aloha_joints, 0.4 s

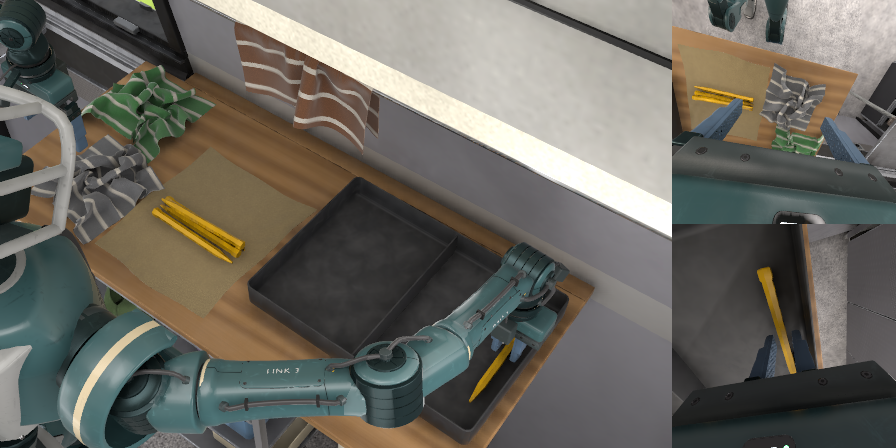R joints 102 57 -118 57 105 -79 -3, 523 -521 37, 0 -1 -100, -1 -100 1, 23. L joints 148 57 -117 124 127 -94 60, 316 230 244, 0 0 -100, 0 100 0, 110. Torso joints 321. Base. Camera -255 -763 1290, 51 38 -78, 60 -80 0
[2.590, 1.001, -2.045, 2.156, 2.218, -1.648, 1.053, 1.00, 1.789, 1.002, -2.063, 0.992, 1.832, -1.384, -0.051, 0.21, 0.321, 0.000, 0.000, 0.000]

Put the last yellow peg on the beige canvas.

[2.590, 1.001, -2.045, 2.157, 2.218, -1.648, 1.053, 1.00, 1.746, 1.002, -2.056, 0.995, 1.830, -1.345, -0.047, 0.21, 0.321, 0.000, 0.000, 0.000]
